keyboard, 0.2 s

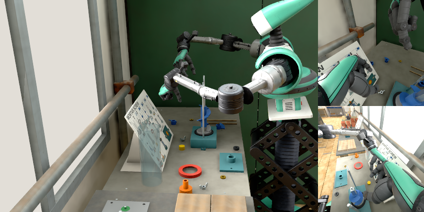R 135 438 1798, 42 83 -37, -70 3 -72, 28, tips 15 17 124, 15 77 125, 6 44 74, -10 40 65, -22 39 60. L 54 545 1725, 38 84 38, 69 2 -72, 26, tips 15 -18 125, 15 -75 126, 6 -43 74, -10 -40 66, -21 -39 60. Base. Camera 795, -2 32 95, 100 5 0

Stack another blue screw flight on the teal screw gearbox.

R> a26 r3 w47 e5 L> x1
